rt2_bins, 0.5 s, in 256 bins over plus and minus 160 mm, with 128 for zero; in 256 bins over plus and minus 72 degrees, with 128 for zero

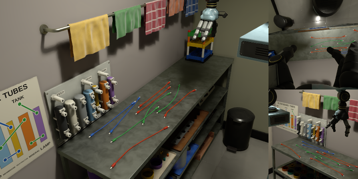R 546 -262 429, 0 0 -100, 0 100 0, 103, tips 0 -69 176, 30 121 160, 0 58 178, -30 121 160. Base. Camera -161 1161 867, 62 -64 -46, -73 -68 -4

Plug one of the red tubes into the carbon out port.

0 128 128 128 128 128 128 143 128 138 128 128 128 128 128 114 115 128 128 128 172 128 128
